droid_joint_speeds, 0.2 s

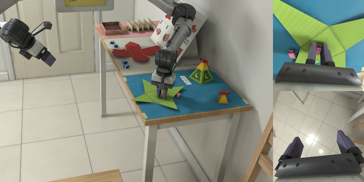R joints 63 46 -60 89 111 -101 100, 497 -237 209, -44 46 -77, 80 59 -10, 94. L joints 66 38 -87 78 74 -75 5, 579 258 17, 0 0 -100, -60 -80 0, 15. Torso joints 333. Camera 1683 -221 739, -82 26 -51, 28 96 4

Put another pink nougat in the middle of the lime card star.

[0.00, 0.00, 0.00, 0.00, 0.00, 0.00, 0.00, 0.00, 0.00, 0.00, 0.00, 0.00, 0.00, 0.00, 0.00, 0.75, 0.000]
